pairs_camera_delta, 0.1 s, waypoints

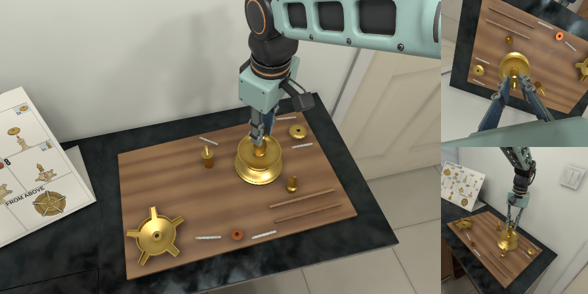R 89 -32 624, 5 54 84, -63 67 -39, 24. Base. Camera 657, -5 -55 -83

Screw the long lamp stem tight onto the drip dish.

position x=+0 y=+0 z=+1 rotation rx=+1.9 ry=+22.6 rz=+34.9 grip=-13 | base forward=+0 left=+0 turn_left=+0.0
